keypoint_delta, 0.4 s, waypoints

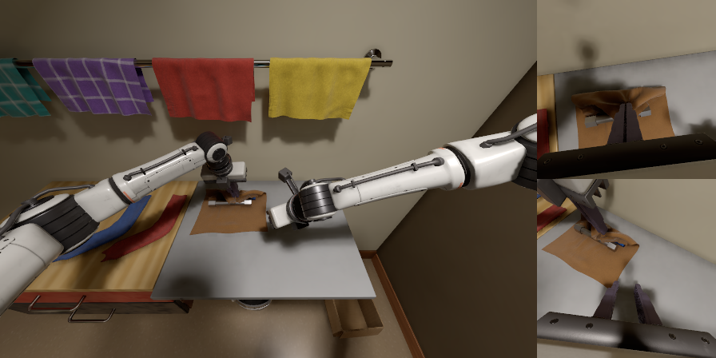R 32 477 347, -24 85 48, 91 2 42, 36. L -123 486 459, 7 95 29, 100 -7 -2, 2. Base. Head 0 42. Camera 1298, 0 67 74, 100 0 0

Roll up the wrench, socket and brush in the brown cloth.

R500500500 L505505497505501500475501499 B500500500
